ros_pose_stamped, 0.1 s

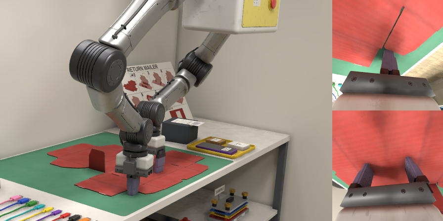R 224 66 15, 0 0 -100, 100 -3 0, 80. L 131 278 12, 0 1 -100, -97 -25 0, 0. Camera -702 1506 546, 51 -84 -20, -85 -53 7
right_pose: {position: {x: 0.2242, y: 0.0657, z: 0.0147}, orientation: {x: 0.716, y: 0.698, z: -0.001, w: 0.001}}
right_gripper: {position: 0.0800}
left_pose: {position: {x: 0.1310, y: 0.2778, z: 0.0124}, orientation: {x: -0.790, y: 0.614, z: 0.003, w: 0.004}}
left_gripper: {position: 0.0000}

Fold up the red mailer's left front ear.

right_pose: {position: {x: 0.2231, y: 0.0651, z: 0.0028}, orientation: {x: 0.717, y: 0.697, z: 0.000, w: 0.001}}
left_pose: {position: {x: 0.1299, y: 0.2717, z: 0.0212}, orientation: {x: -0.789, y: 0.614, z: 0.000, w: -0.001}}
left_gripper: {position: 0.0011}
